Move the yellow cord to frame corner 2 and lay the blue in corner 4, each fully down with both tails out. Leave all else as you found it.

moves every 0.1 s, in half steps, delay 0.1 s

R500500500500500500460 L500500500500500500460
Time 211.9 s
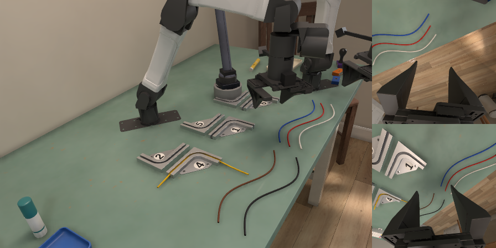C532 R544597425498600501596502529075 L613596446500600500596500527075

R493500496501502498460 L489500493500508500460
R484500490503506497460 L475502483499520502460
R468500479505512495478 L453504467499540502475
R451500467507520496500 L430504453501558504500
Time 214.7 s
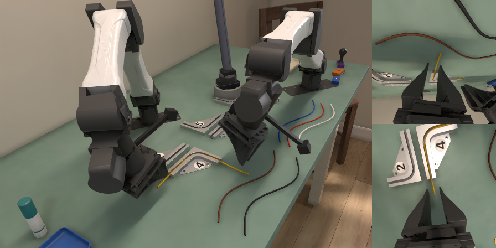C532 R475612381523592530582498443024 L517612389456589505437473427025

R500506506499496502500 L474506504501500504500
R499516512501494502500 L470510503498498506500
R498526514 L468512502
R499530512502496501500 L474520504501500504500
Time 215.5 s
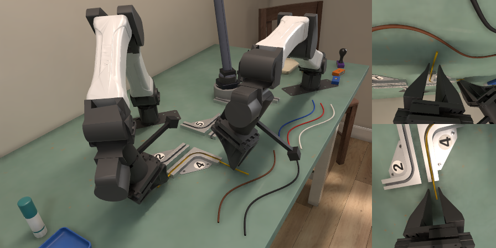C532 R475618383522592532583499445020 L511615389453588504439471427021

R499516502 L500524506
R501516502502498501480 L500524506504500499479
hold
L498524508
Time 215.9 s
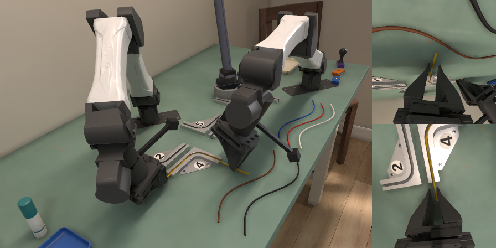C532 R475619383521592532584500445005 L511616389452588504439470426009

hold
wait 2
R499492496496500499500 L499498504501498504500
R496470493 L498474506500494508500
R492450490494502498500 L492454516500484508500
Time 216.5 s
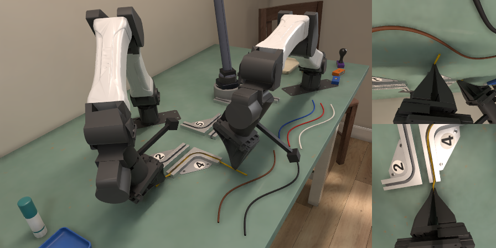C532 R474619383521592532583500445002 L511615389451587504440470426001

R487438488492502500500 L486438523501472504500
R473444483492502500500 L478432536506452502500
R466458479491502502500 L467442554516434496500
R459470475 L462464565522422493500
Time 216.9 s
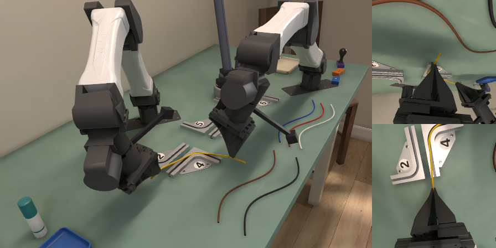C532 R472611381522593529583498444002 L509607394451587497456472415001

R459474475493502502500 L461480568525416492500
R461482475495502503500 L458478566519414497500
R465492476495500503500 L455480563516414500500
R466500481497500503500 L449492561514412504500
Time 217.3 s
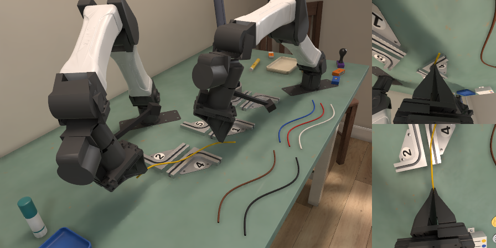C532 R465606377521595525582497443002 L502605406459590488502487401001

R469504484 L442502557511412507500
R471508484499502502500 L436512554507414512500
R473512483498502501500 L436526554505416514500
R477514484497500503500 L444532547505426514500
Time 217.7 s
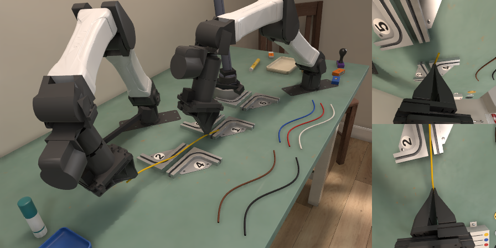C532 R460607374520595524582497443002 L493606416466590474552495415001

R481514485 L456530540503438511500
L473518526502462507500
L488514515
L497514510502494499500
